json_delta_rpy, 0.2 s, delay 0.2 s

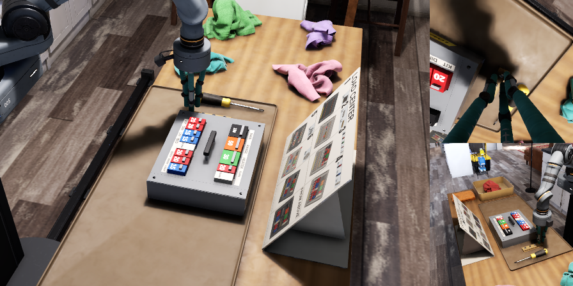R 514 307 889, 0 -1 -100, -94 33 0, 19. Base. Camera 836 -934 1837, -15 75 -65, 97 22 3

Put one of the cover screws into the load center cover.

{"arm": {"position": {"x": -0.2, "y": -0.1, "z": -6.6}}}
